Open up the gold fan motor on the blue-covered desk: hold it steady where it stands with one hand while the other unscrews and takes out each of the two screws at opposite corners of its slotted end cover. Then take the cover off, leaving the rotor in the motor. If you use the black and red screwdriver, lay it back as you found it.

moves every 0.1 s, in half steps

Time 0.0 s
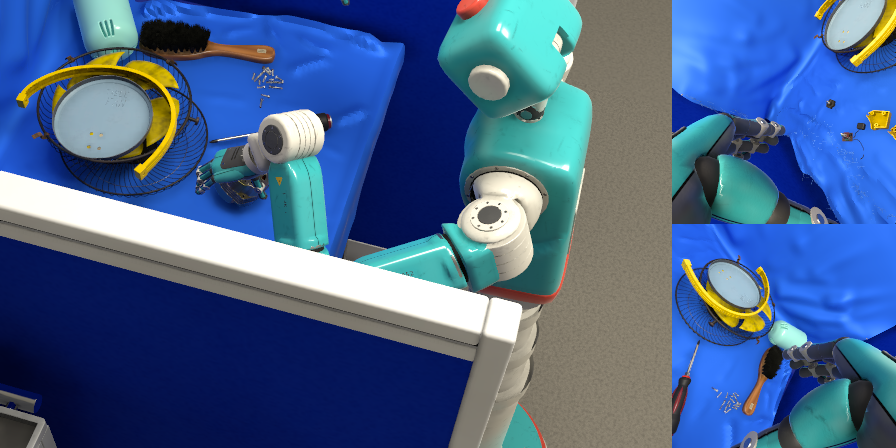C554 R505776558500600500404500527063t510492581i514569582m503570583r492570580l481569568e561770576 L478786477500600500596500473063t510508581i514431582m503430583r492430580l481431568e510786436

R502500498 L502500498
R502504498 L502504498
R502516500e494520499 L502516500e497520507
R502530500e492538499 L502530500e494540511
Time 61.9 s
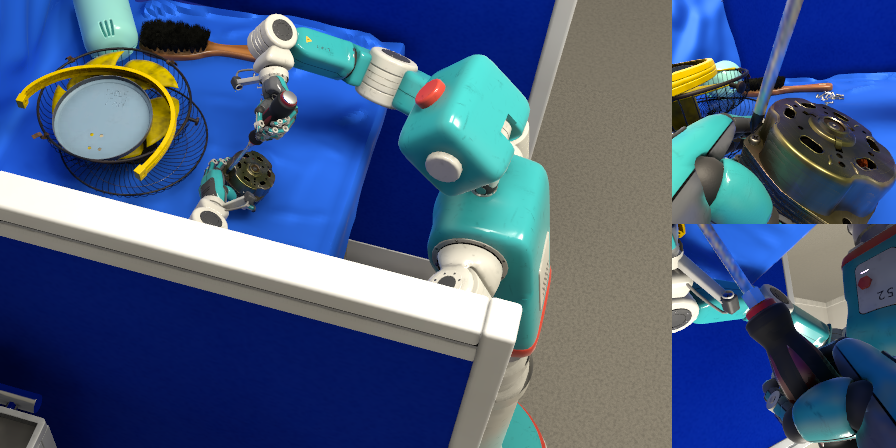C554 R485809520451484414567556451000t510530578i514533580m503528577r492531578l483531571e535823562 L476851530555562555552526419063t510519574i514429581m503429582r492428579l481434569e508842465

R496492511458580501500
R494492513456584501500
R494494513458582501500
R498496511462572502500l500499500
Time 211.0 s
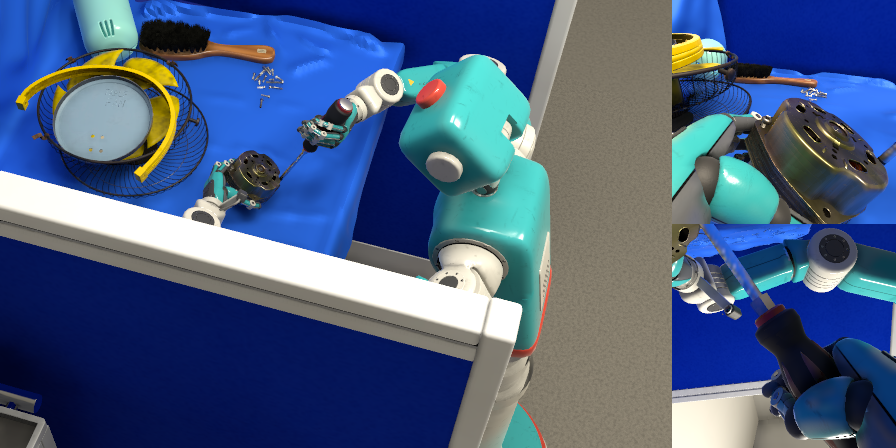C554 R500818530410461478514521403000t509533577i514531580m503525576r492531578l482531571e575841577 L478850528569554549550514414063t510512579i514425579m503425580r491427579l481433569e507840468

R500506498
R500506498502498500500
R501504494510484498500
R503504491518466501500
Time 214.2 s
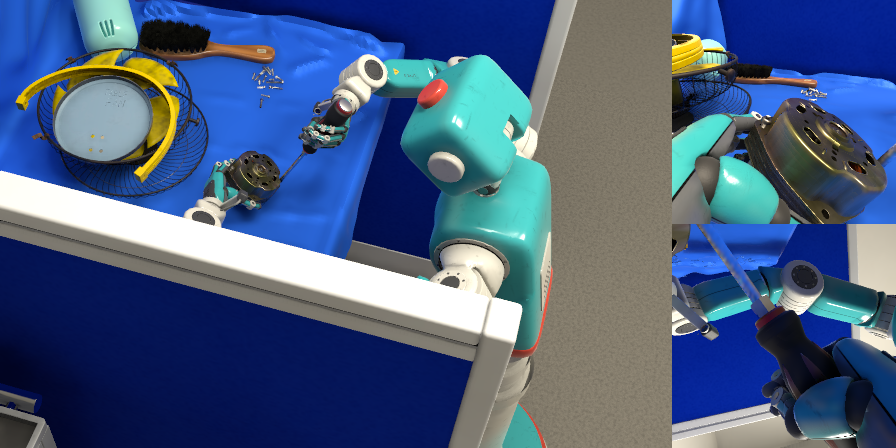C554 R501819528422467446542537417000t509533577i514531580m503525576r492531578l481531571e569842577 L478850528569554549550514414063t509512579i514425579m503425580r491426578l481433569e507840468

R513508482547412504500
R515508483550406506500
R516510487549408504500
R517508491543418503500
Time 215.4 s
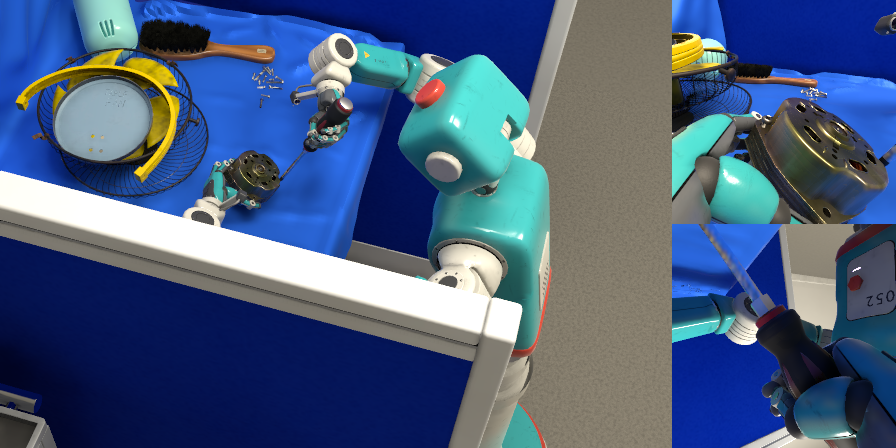C554 R503819525445478419565550442000t509533577i514531580m503525576r492531578l482531571e556838574 L478850528569554549550514414063t510512579i515425579m503425580r491427579l481433569e507840468

R489492516447598497500
R491496518451592496500
R496496513467560497500
R501498504486524500500
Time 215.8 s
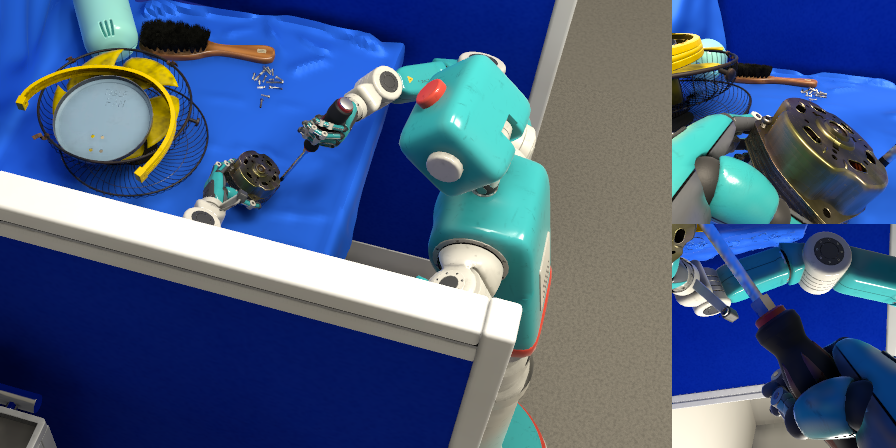C554 R500818530410462477516522404000t509533577i514531580m503525576r492531578l482531571e574840578 L478850528569554549550514414063t510512579i514425579m503425580r491427579l481433569e507840468

hold
hold
R502500498
R500502498502500500500
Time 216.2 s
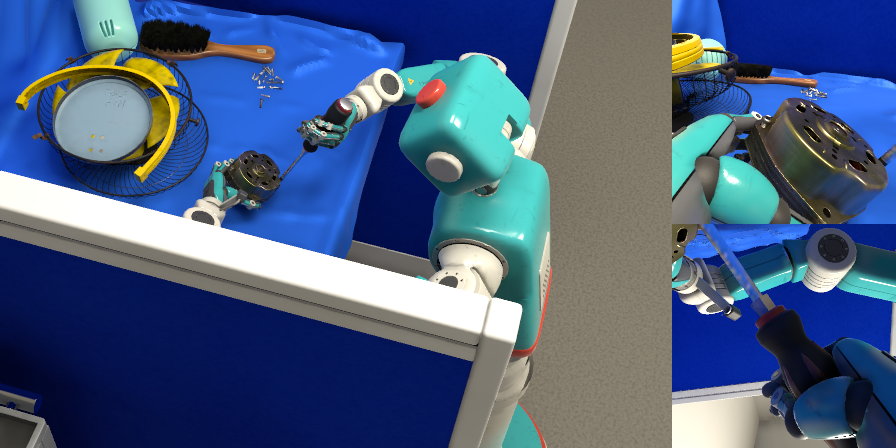C554 R500818530410462478515521403000t509533577i514531580m503525576r492531578l482531571e575840578 L478850528569554549550514414063t510512579i514425579m503425580r491427579l481433569e507840468

R500506498
R500506498502498500500
R501504496508484501500
R503504491518466501500
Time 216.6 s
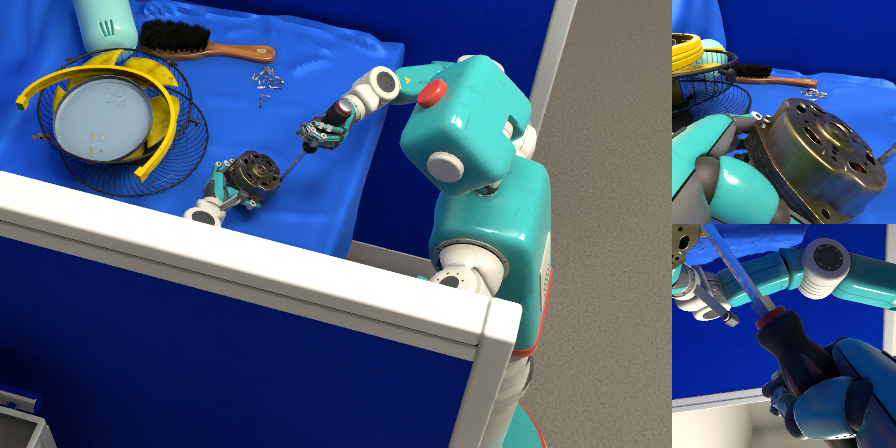C554 R500819530412463469522526406000t509533577i514531580m503525576r492531578l482531571e574841577 L478850528569554549550514414063t509512579i514425579m503425580r491426578l481433569e507840468

R506504485531444503500
R509506482541426503500 Lt500497501m500507502
R513508482547412504500
R515510483550406506500
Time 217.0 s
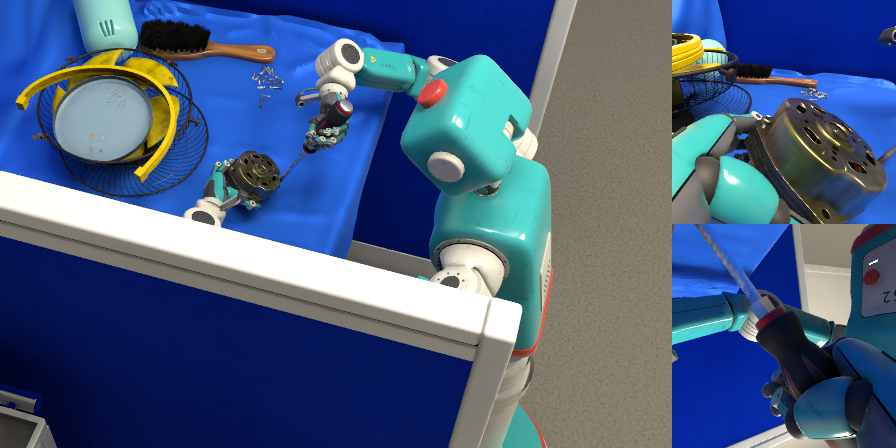C554 R503820526438475426559547435000t509533577i514531580m503525576r492531578l481531571e559840575 L478850528569554549550514414063t509512579i514425579m503425581r491427578l481433569e507840468

R516510487549408504500
R517508491545418502500
R513504494527448502500
R507500495511480502500
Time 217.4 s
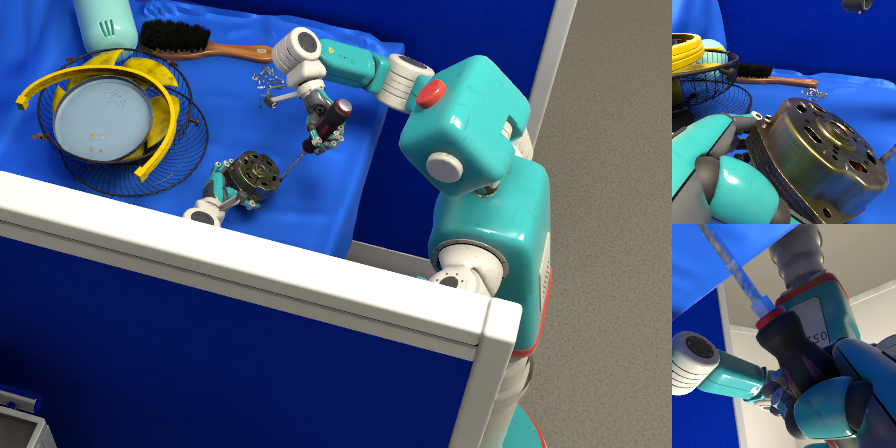C554 R507822524488501401579560491000t509533577i514531580m503525576r492531578l482531571e542832568 L478850528569554549550514414063t510512579i515425579m503425581r491427579l481433569e507840468

R508496497
R506490499496506501500
R498488500477540498500
R488488502457576497500
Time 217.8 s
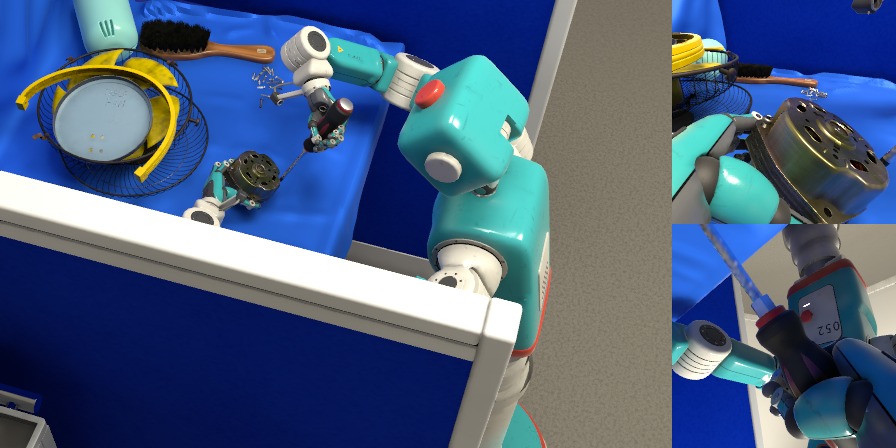C554 R506821524469491405576558470000t509534577i514531580m503525576r492531578l482531571e546834570 L478850528569554549550514414063t510513579i515425579m503425581r491427579l481433569e507840468

R486488511449596497500
R486488515447600497500
R489492516447598497500
R491496518451592496500
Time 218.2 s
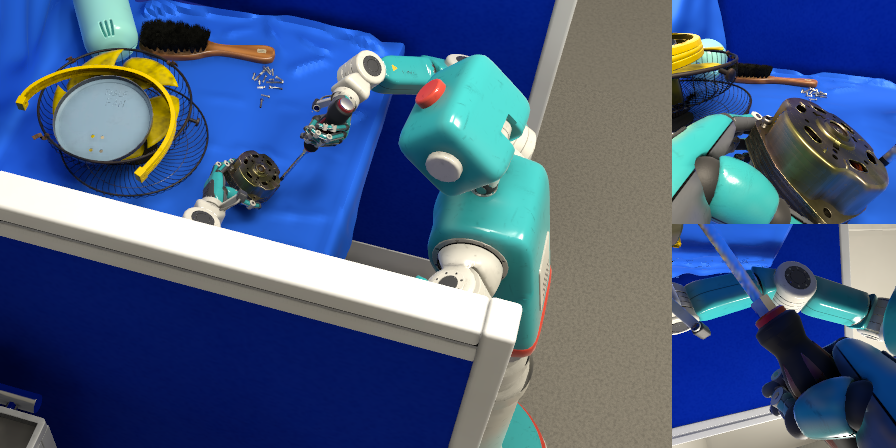C554 R501818529416465458532531411000t509534577i514531580m503525576r492531578l482531571e568841577 L478850528569554549550514414063t510513579i514425579m503425581r491427579l481433569e507840468

R496496513467560497500
R501498504486524500500
hold
hold
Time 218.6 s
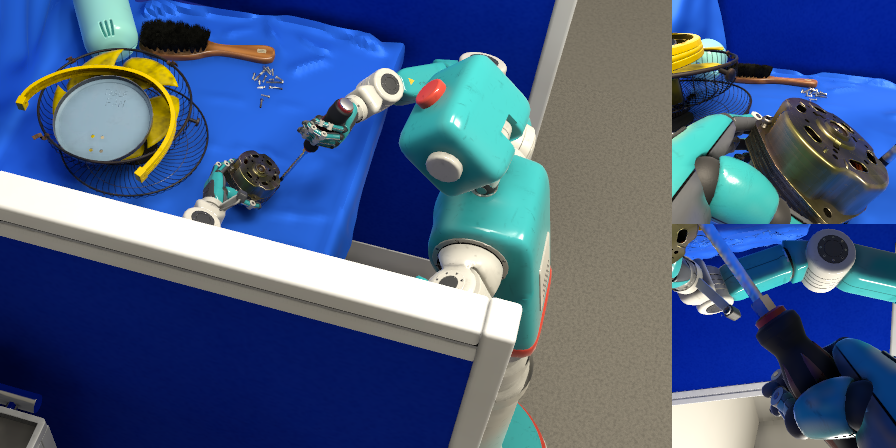C554 R500818530410462478515522403000t509534577i514531580m503525576r492531578l482531571e575840578 L478850528569554549550514414063t510513579i514425579m503425581r491427579l481433569e507840468

R500500500
R500502500
R500504498
R499506496502498500500
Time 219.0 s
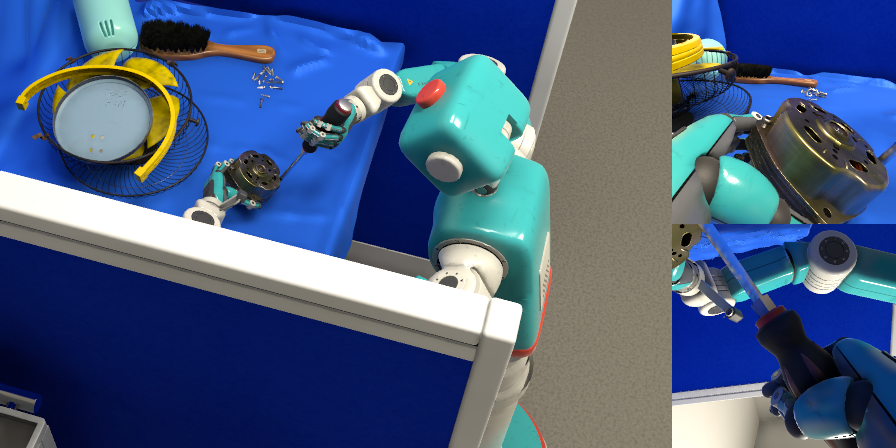C554 R500819530410462478515522404000t509534577i514531580m503525576r492531578l482531571e575841578 L478850528569554549550514414063t510513579i514425579m503425581r491427579l481433569e507840468

R501504494508486501500
R503504491518468501500
R506504487531444503500
R509506482541424503500
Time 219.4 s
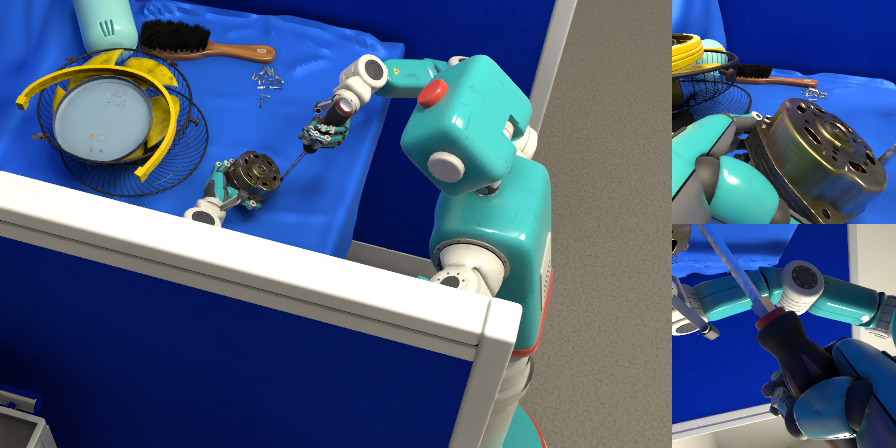C554 R501820528422467447542537417000t509534577i514531580m503525576r492531578l481531571e569842577 L478850528569554549550514414063t510512579i514425579m503425581r491427579l481433569e507840468

R513508482547412504500
R515510483550406506500
R516510487549408504500
R517510491545418502500
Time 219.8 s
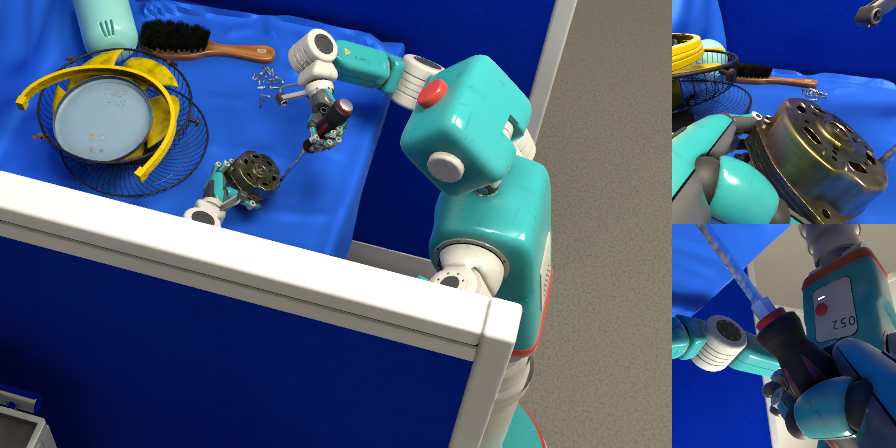C554 R506822524473493404577558475000t509534577i514531580m503525576r492531578l481531571e548836571 L478850528569554549550514414063t510512579i515425579m503425581r491427579l481433569e507840468

R511506494529450503500
R505504495511480502500
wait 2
R502500498
R502498498
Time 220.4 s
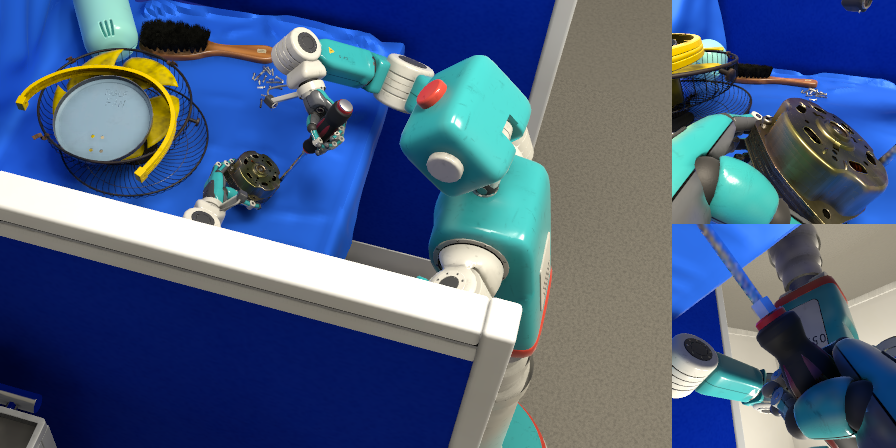C554 R507823524488502401579561491000t509534577i514531580m503525576r492531578l481531571e542832568 L478850528569554549550514414063t510512579i515425579m503425581r491427579l481433569e507840468

R504494497 Lt501496501i498504501
R506490499496506499500
R498488500477540498500
R490488502457576497500
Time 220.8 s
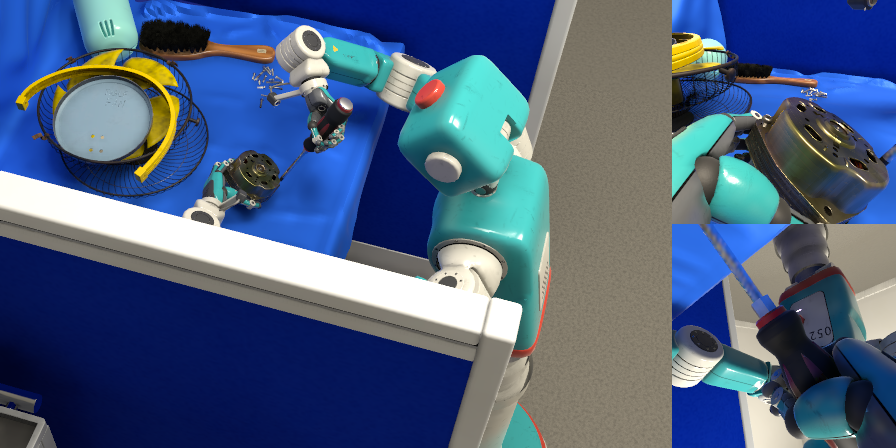C554 R506821524476495403578559478000t509534577i514531580m503525576r492531578l482531571e546834570 L478850528569554549550514414063t511512579i514425579m503425581r491427579l481433569e507840468

R486488511449596497500 Lt498497501
R486490515447600497500
R489492516447598497500
R491496518451592498500
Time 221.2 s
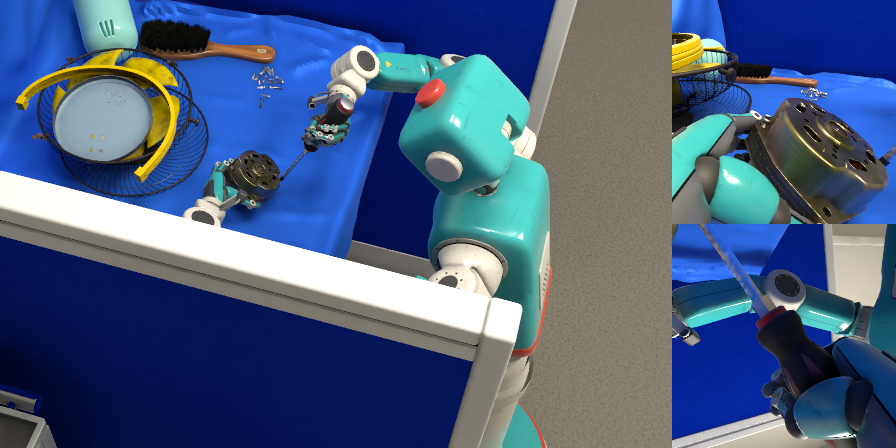C554 R501818528420466449539535415000t509534577i514531580m503525576r492531578l482531571e568841577 L478850528569554549550514414063t510512579i514425579m503425581r491427579l481433569e507840468

R496496513467560499500
R501498504486524500500
R500498500
hold
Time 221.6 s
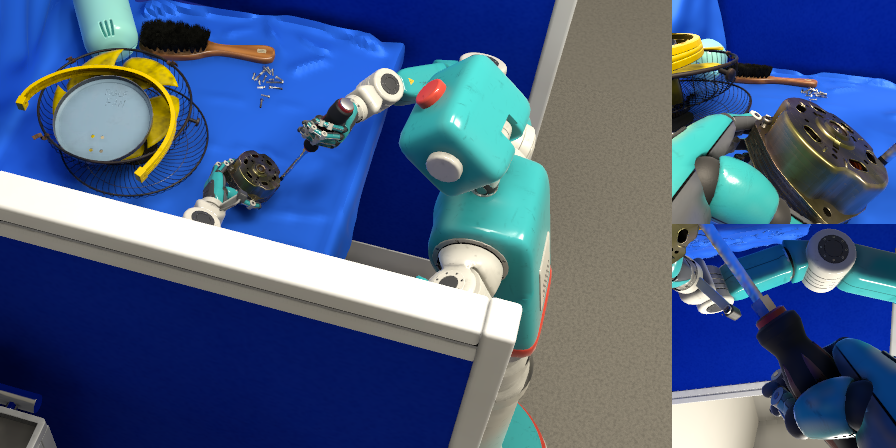C554 R500818531410461478515521403000t509534577i514531580m503525576r492531578l482531571e575840578 L478850528569554549550514414063t510512579i514425579m503425581r491427579l481433569e507840468

Rl498498499
R502500498500500498500
R500502500
R498504500
R500506498502498500500
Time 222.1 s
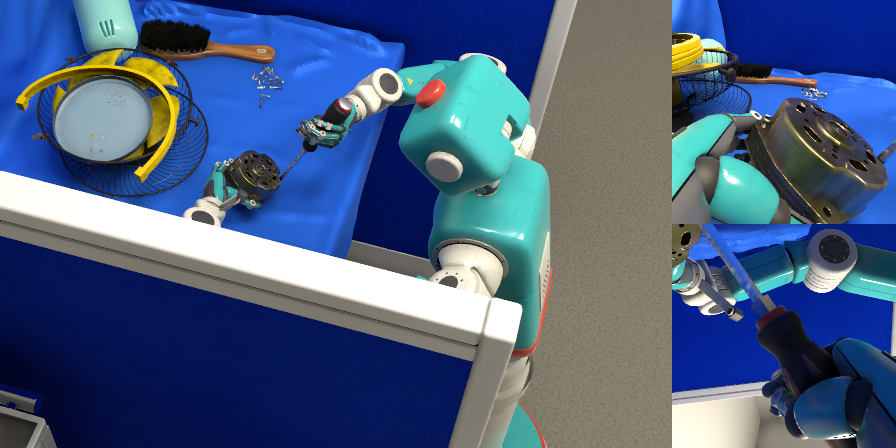C554 R500818531410462478515521403000t509534577i514531580m503525576r492531578l482531571e575841578 L478850528569554549550514414063t510512579i514425579m503425581r491427579l481433569e507840468

R501504494508486501500 Lt498496501i499504502
R503504491516470501500
R506504487529446501500
R507506483541426503500
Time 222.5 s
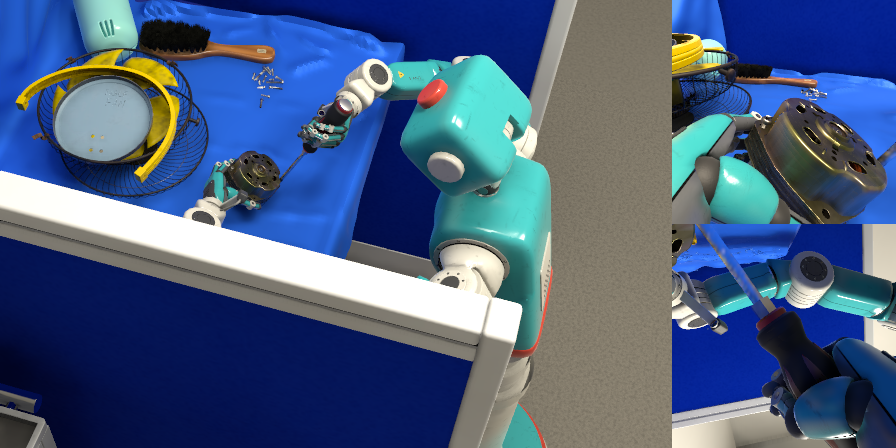C554 R501819529418466455535532412000t509534577i514531580m503525576r492531578l482531571e570842577 L478850528569554549550514414063t509512579i514425579m503425581r491427578l481433569e507840468

R511508482547412504500
R515510483550406506500
R518510487550408506500
R516510489545418504500 Lt501496501
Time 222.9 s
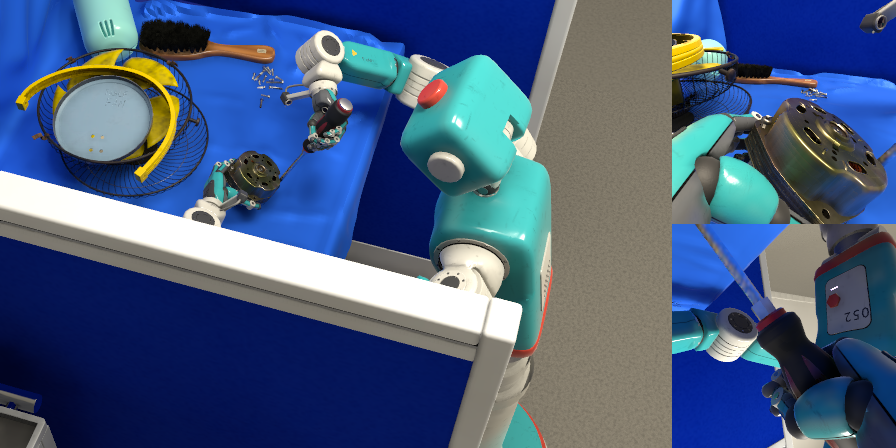C554 R505821525465489407575557465000t509534577i514531580m503525576r492531578l481531571e549836571 L478850528569554549550514414063t509512579i514425579m503425581r491427579l481433569e507840468

R513506492529446503500
R507500495
R506496497502494500500
R506490499498502500500
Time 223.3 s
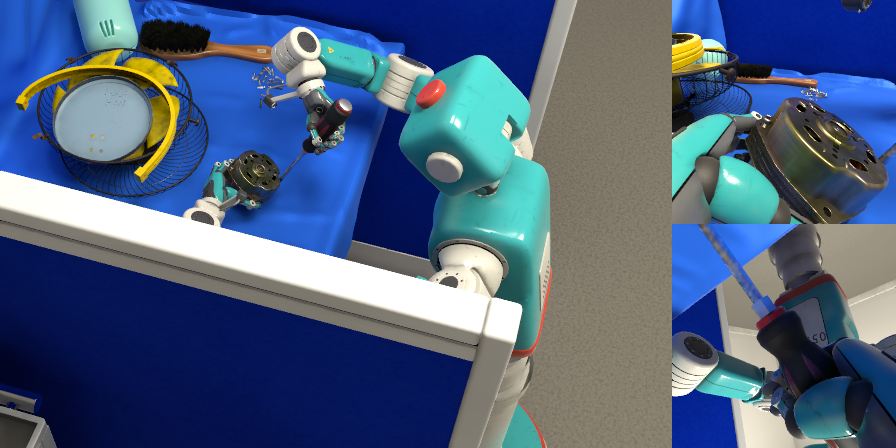C554 R507822524488501401579560491000t509534577i514531580m503525576r492531578l482532571e542832568 L478850528569554549550514414063t511512579i515425579m503425581r491427579l481433569e507840468

R500488500482536499500
R490488504461574497500
R486488511449594497500
R484488515445600497500 Lt498497501
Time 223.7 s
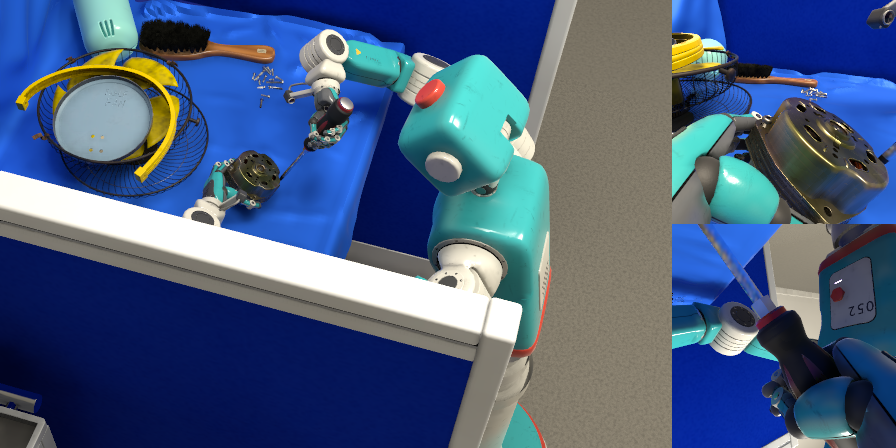C554 R504819525447479418566551444000t509534577i514531580m503525576r492531578l482532571e556838574 L478850528569554549550514414063t511512579i515425579m503425581r491427579l481433569e507840468

R489492516447600497500
R491496518451594496500
R496496513465564498500
hold
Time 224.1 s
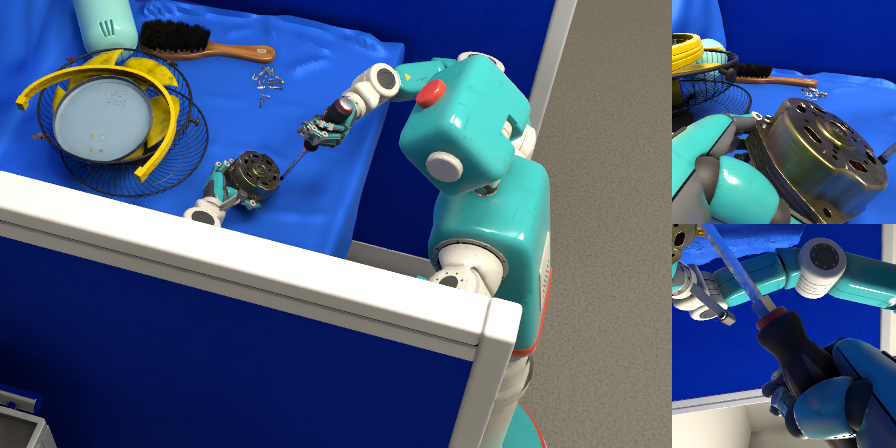C554 R500818530411463475517523404000t509534577i514531580m503525576r492531578l482532571e574840578 L478850528569554549550514414063t510513579i514425579m503425581r491427579l481433569e507840468

R500498500496506501500
hold
hold
R502502498
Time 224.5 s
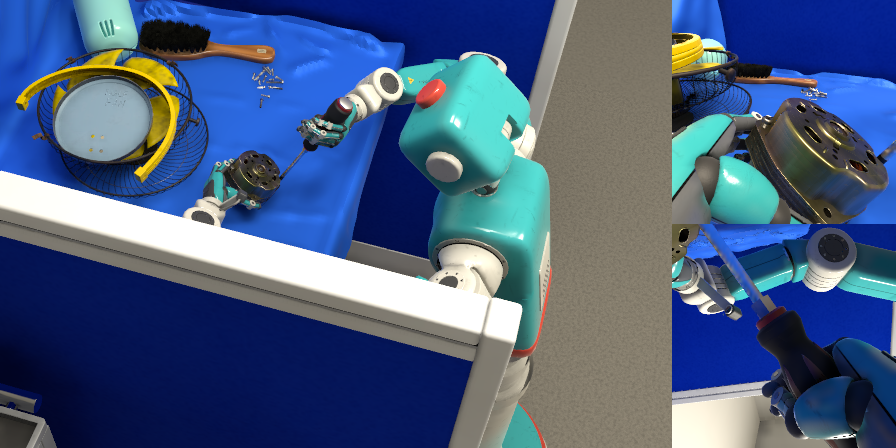C554 R500818531410462478515521403000t509534577i514531580m503525576r492531578l482532571e575840578 L478850528569554549550514414063t510513579i514425579m503425581r491427579l481433569e507840468

R502504498
R502506498
R502506498500498500500
R501504494508484501500
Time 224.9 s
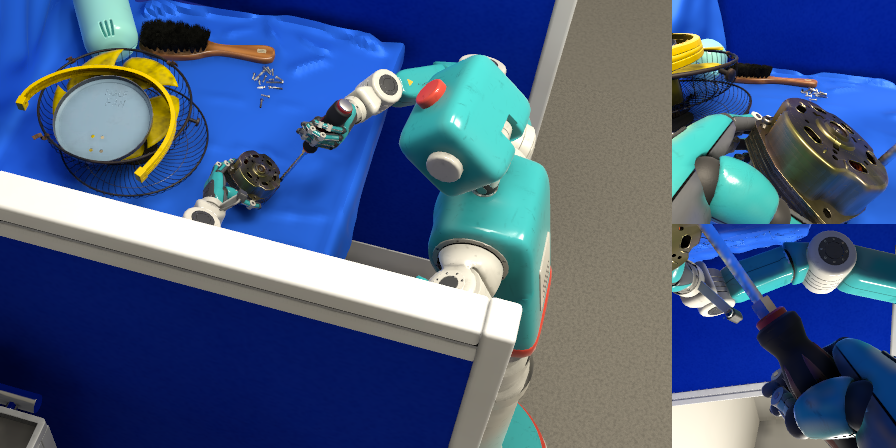C554 R500819531410462477515521403000t509534577i514531580m503525576r492531578l482532571e575841577 L478850528569554549550514414063t510513579i514425579m503425581r491427579l481433569e507840468

R502502489518466501500
R504504485531444501500t507521485
R507506483541426503500
R513508484547412504500
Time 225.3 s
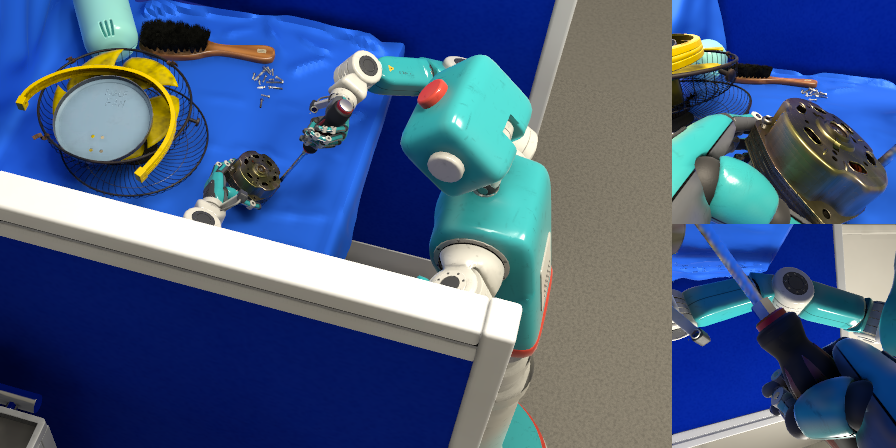C554 R502820527426470440548539422000t509534577i514531580m503525576r492531578l481532571e565841576 L478850528569554549550514414063t509513579i514425579m503425581r491427579l481433569e507840468

R515510483549406504500
R518510487549408504500
R516510489545418502500 Lt501496501m499506501
R511504494527448502500
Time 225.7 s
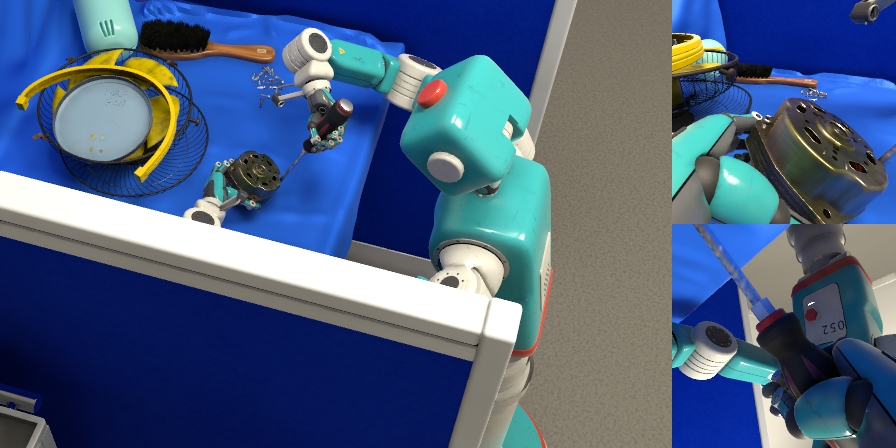C554 R506822524480497402579558482000t509534577i513530580m503525576r492531578l481532571e544833569 L478850528569554549550514414063t510512579i515425579m503425581r491427579l481433569e507840468

R507500495
R508496497502496502500
R506490499498506500500
R498486500477540498500
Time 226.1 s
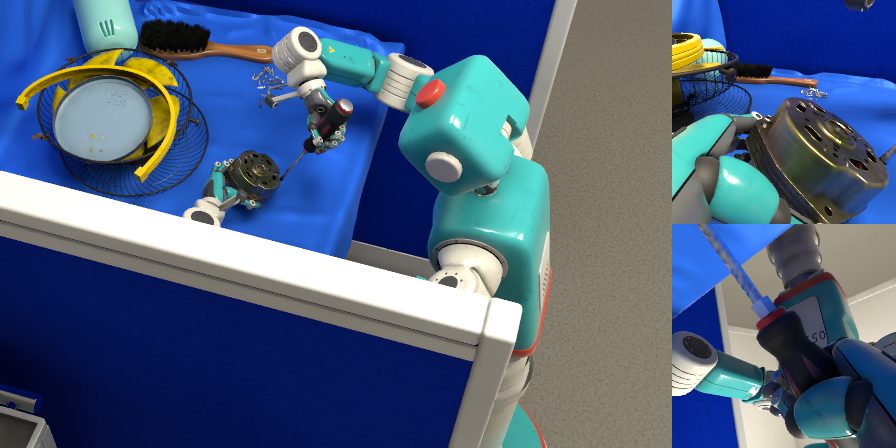C554 R507822524487501401580560491000t509534577i514530580m503525576r492531578l482532571e543832568 L478850528569554549550514414063t511512579i515425579m503425581r491427579l481433569e507840468

R489488504457576497500
R486490511449596497500 Lt498496501m500506502
R486490515447600497500
R489492518445600497500
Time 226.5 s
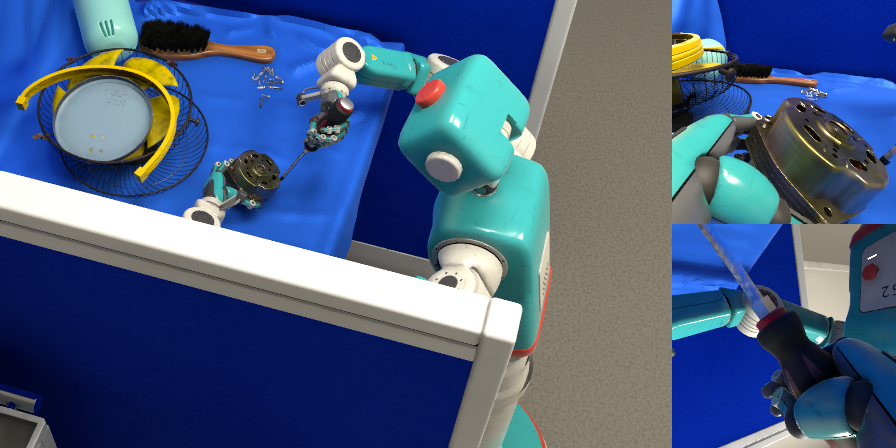C554 R502819527431472433553542427000t509534577i514530580m503525576r492531578l482532571e563840576 L478850528569554549550514414063t511512579i514425579m503425581r491427579l481433569e507840468

R491494518449594497500
R496496511469560497500
R501498504488522500500
hold
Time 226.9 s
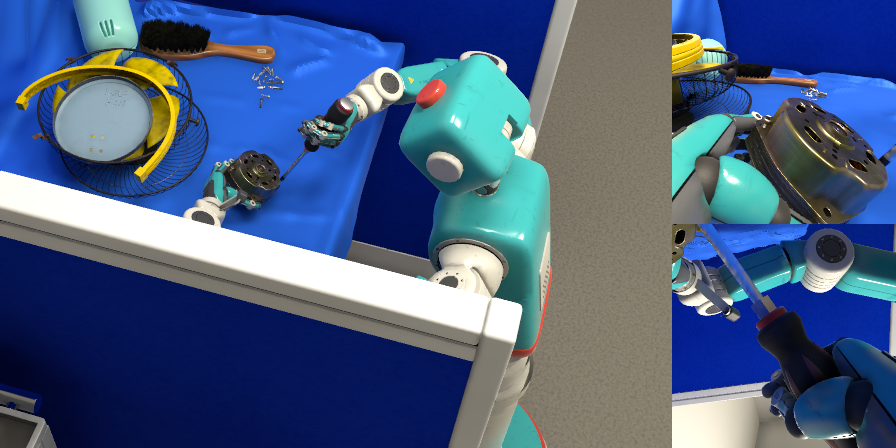C554 R500818530410462478515521403000t509534577i514530580m503525576r492531578l482532571e575840578 L478850528569554549550514414063t510512579i514425579m503425581r491427579l481433569e507840468

hold
R500500500
R498502500498500500500
R498504498
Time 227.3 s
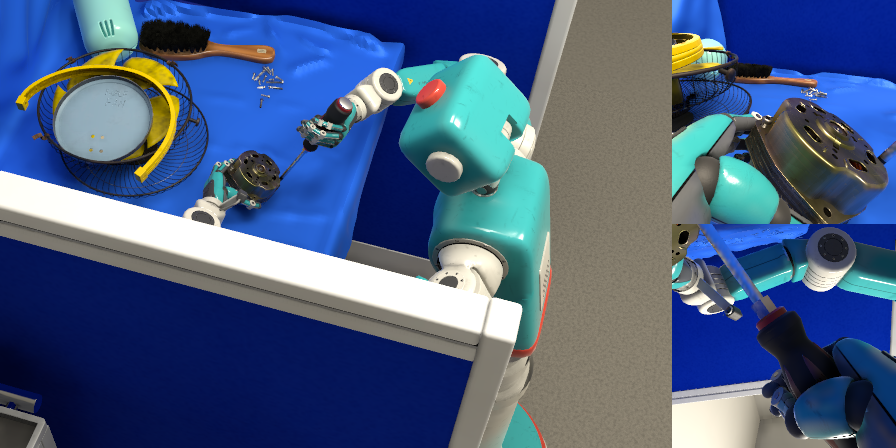C554 R500818531410462478515520403000t509534577i514530580m503525576r492531578l482532571e575841577 L478850528569554549550514414063t510512579i514425579m503425581r491427579l481433569e507840468

R499506496502496500500
R503504493510484500500
R503504491518468501500
R504504487529444503500
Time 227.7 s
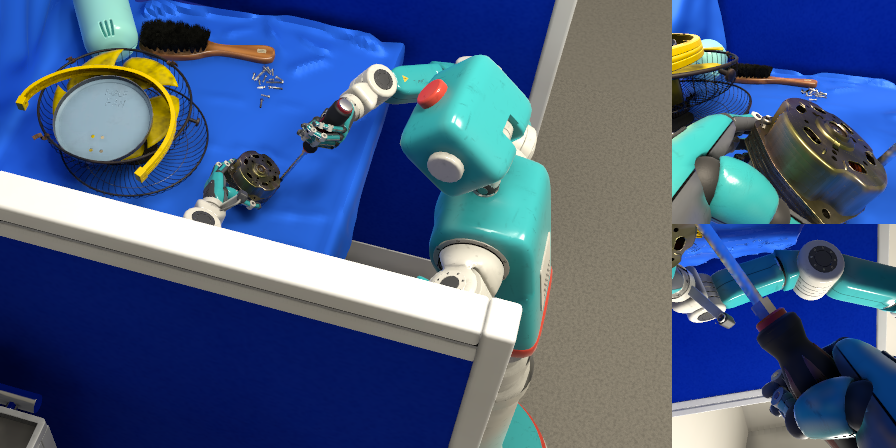C554 R500819530412463469523524406000t509534577i514530580m503525576r492531578l481532571e572842577 L478850528569554549550514414063t509512579i514425579m503425581r491427579l481433569e507840468

R507506483539424503500
R513508482547412504500
R515510483552406505500
R516510487550408506500
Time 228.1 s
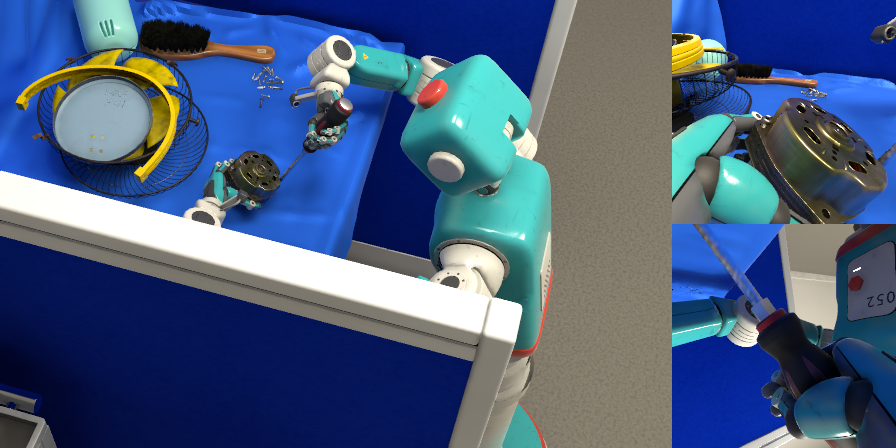C554 R504821525452482414570551450000t509534577i513530580m503525576r492531578l481532571e553838573 L478850528569554549550514414063t509512579i514425579m503425581r491427578l481433569e507840468

R516510489543418503500
R513506492529450501500l501497499
R507500495
R506496499502494502500
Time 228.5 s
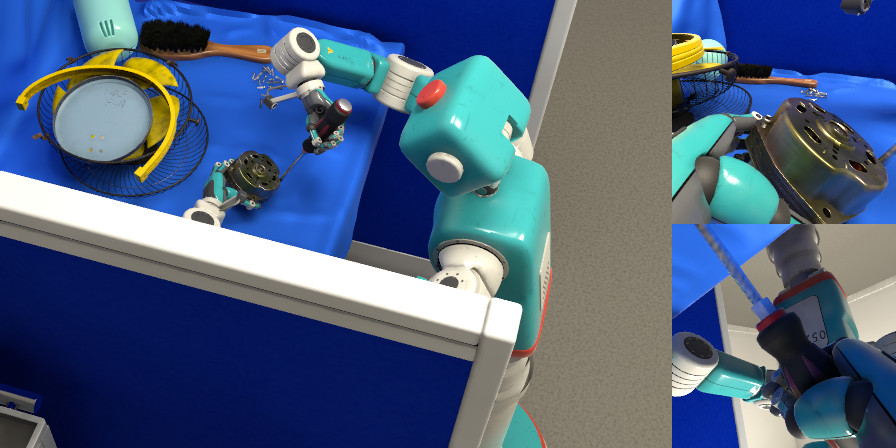C554 R507822524488501401580559491000t509534577i513530580m503525576r492531578l482531571e542832568 L478850528569554549550514414063t510512579i515425579m503425581r491427579l481433569e507840468

R506490499496504501500
R498488500477540498500
R489488504457576497500
R486488511449596497500
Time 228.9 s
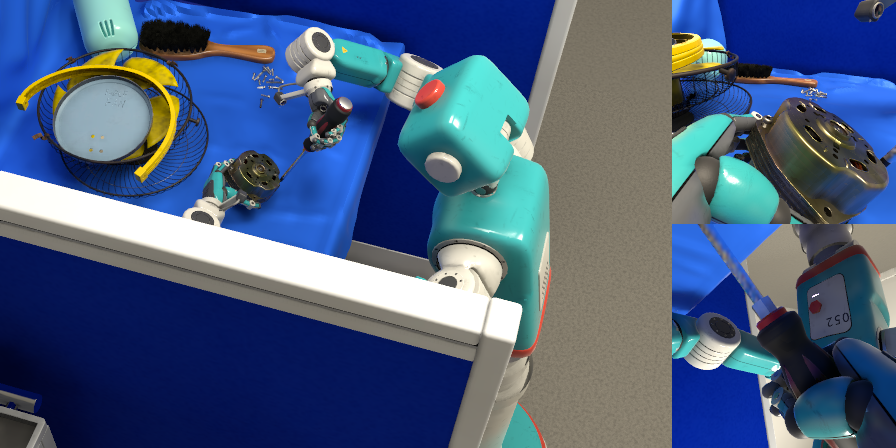C554 R505820524461486409574554460000t509534577i514530580m503525576r492531578l482531571e550836572 L478850528569554549550514414063t510512579i515425579m503425581r491427579l481433569e507840468

R486490515446602495500
R489492518446600495500t508521485l498498500
R491494518451592496500
R496496513467560499500
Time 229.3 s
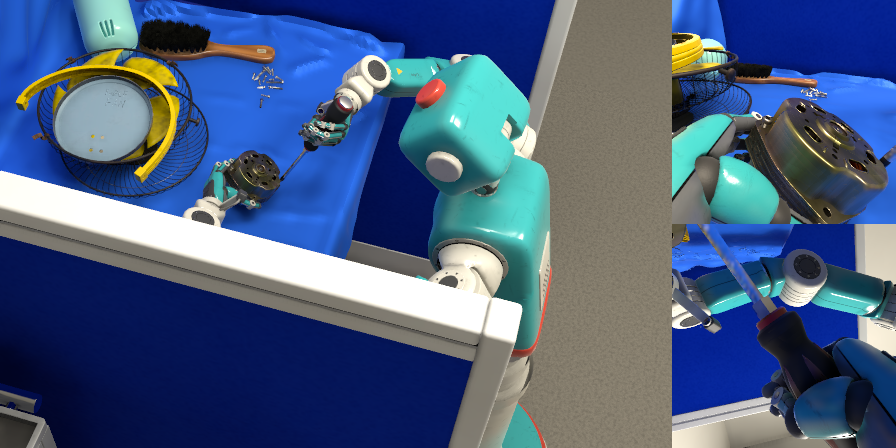C554 R500818530413464467525525407000t509534577i514530580m503525576r492531578l481532571e572841577 L478850528569554549550514414063t510512579i514425579m503425581r491427579l481433569e507840468

hold
hold
hold
R502502498500502500500
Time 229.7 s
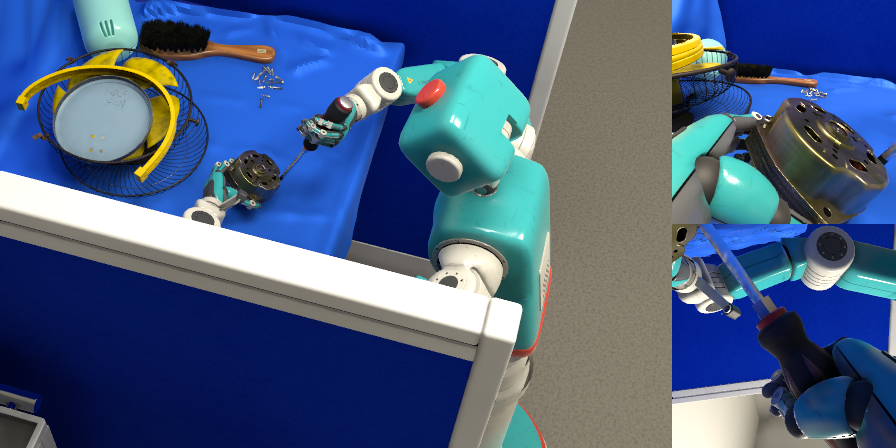C554 R500818531410462478516520403000t509534577i514530580m503525576r492531578l481532571e575841578 L478850528569554549550514414063t510512579i514425579m503425581r491427579l481433569e507840468

R501504496
R499506496
R499506496502496500500 Li498505502m501506501
R501504494510484500500
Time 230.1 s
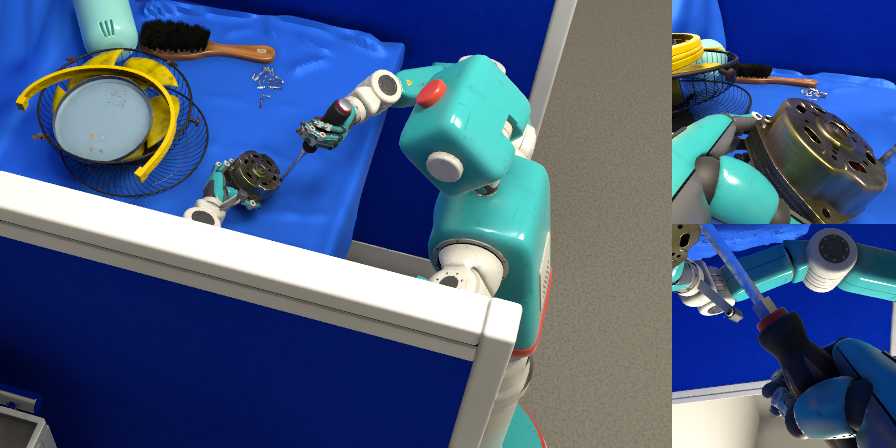C554 R500819530410462477516520403000t509534577i514530580m503525576r492531578l481532571e574841577 L478850528569554549550514414063t509512579i514425579m503425581r491427579l481433569e507840468

R503504491518468501500
R504504487531444503500l501497499
R507506483541424503500
R511508482547412504500
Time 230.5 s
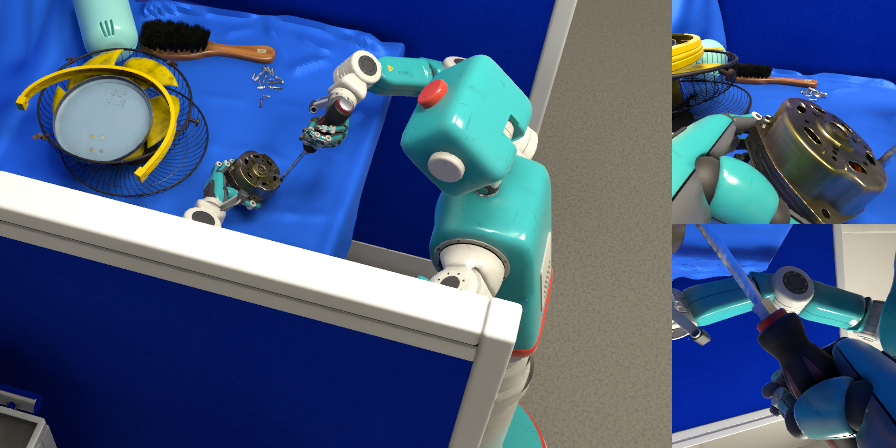C554 R501820527427470439548539422000t509534577i514530580m503525576r492531578l481531571e564841576 L478850528569554549550514414063t509512579i514425579m503425581r491426578l481433569e507840468

R515510483549406504500
R518510485549408504500
R516510489543418505500 Lt501496501m499506501
R511506494527450504500
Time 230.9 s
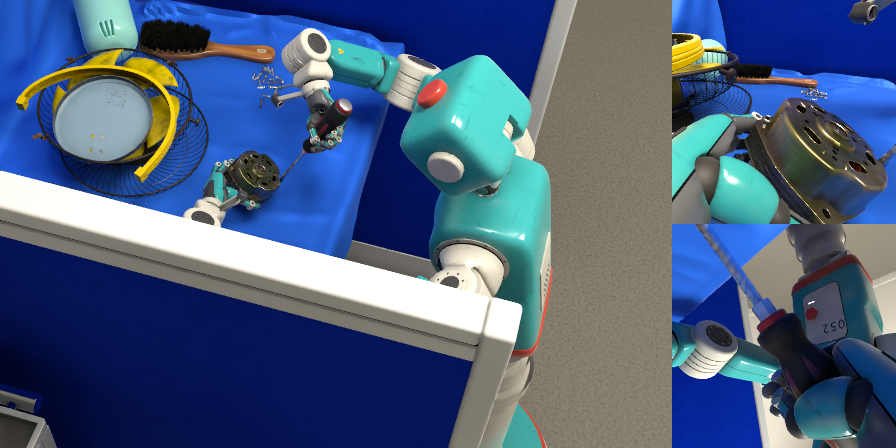C554 R506822524480496402579558481000t509534577i514530580m503525576r492531578l481531571e544833569 L478850528569554549550514414063t509512579i514425579m503425581r491427578l481433569e507840468

R508502497510480500500
R506496497
R506490497496504501500
R498488500478540500500
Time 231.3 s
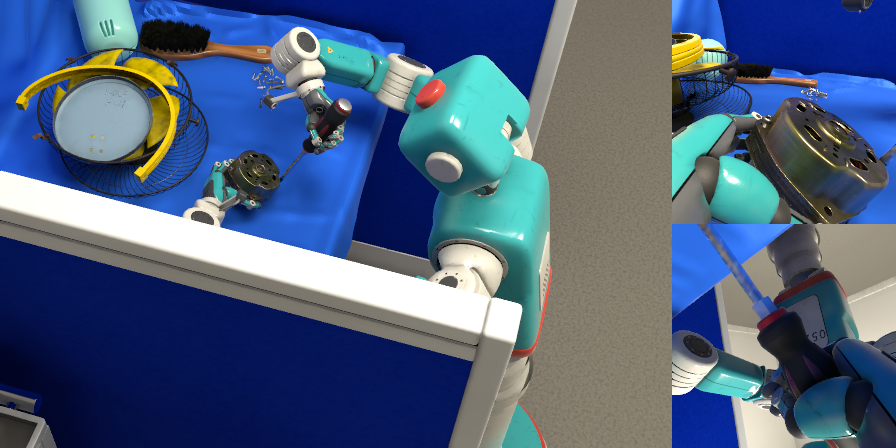C554 R507822524486500401580559489000t509534577i514530580m503525576r492531578l481531571e542832568 L478850528569554549550514414063t511512579i514425579m503425581r491427579l481433569e507840468

R490488504459576497500
R486488511448596495500
R486490515444600495500 Lt498496501m500505501
R489492518445600497500
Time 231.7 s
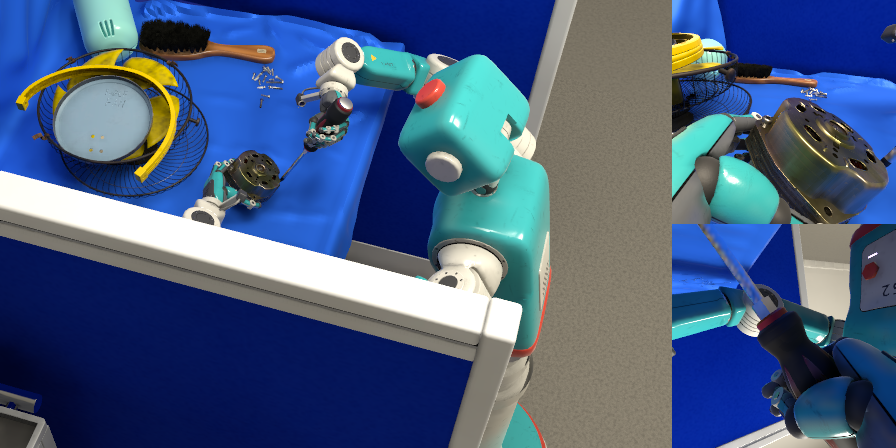C554 R502819526431472434554541426000t509534577i514530580m503525576r492531578l481531571e563840576 L478850528569554549550514414063t511512579i514425579m503425580r491427579l481433569e507840468

R491494520451594498500
R496496513469560499500
R501498504488522500500
hold
